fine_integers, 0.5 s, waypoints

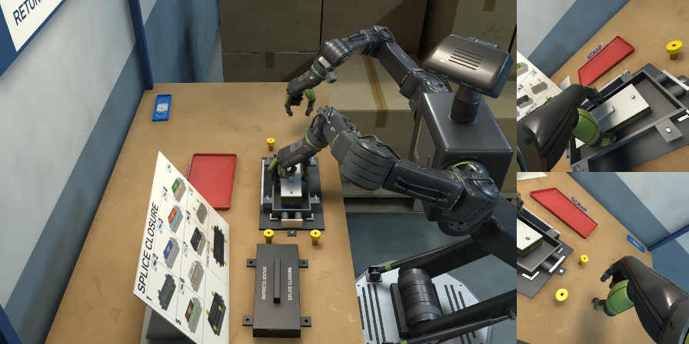R 429 -264 108, -1 0 -100, 100 1 -1, 23, tips 15 20 124, 15 73 126, 6 43 74, -10 40 66, -22 39 59. L 459 -4 56, 0 0 -100, -100 0 0, 60, tips 15 -9 124, 23 -84 126, 6 -84 125, -10 -41 66, -22 -39 60. Base. Camera 490 1133 996, 4 -78 -63, -100 -3 -2
42917,-26385,10831,-22108,-22253,36,2263,1473,2042,12449,1520,7286,12568,648,4324,7414,-1016,4029,6593,-2157,3926,5940,45885,-386,5578,-22197,22163,5,6036,1458,-892,12447,2332,-8432,12553,622,-8422,12522,-1011,-4051,6556,-2163,-3942,5975,0,0,0

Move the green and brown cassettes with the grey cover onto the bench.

42893,-26369,10848,-22112,-22258,41,2285,1489,1961,12450,1513,7317,12562,616,4377,7356,-1027,4019,6520,-2118,3905,5949,45769,-411,5092,-22198,22170,-32,5172,1458,-1392,12447,2332,-8032,12553,622,-7922,12522,-1015,-4073,6516,-2141,-3967,5910,3,-12,-1
